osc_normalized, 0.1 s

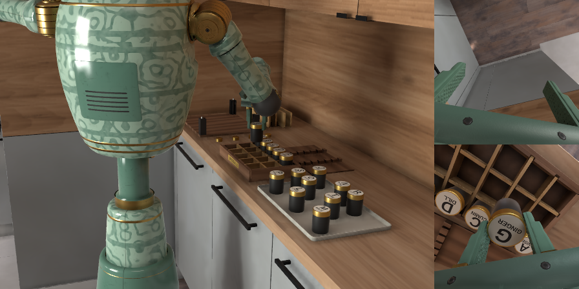R 413 -330 142, -2 -1 -100, 25 97 -2, 47. L 425 369 364, 0 0 -100, 0 100 0, 110. Base. Camera -1504 -577 674, 93 19 -30, 21 -98 1

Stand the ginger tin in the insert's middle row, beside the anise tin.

[0.118, 0.075, -0.004, 0.000, 0.000, 0.000, 0.26, 0.000, 0.000, 0.000, 0.000, 0.000, 0.000, -1.00, 0.000, 0.000, 0.000]
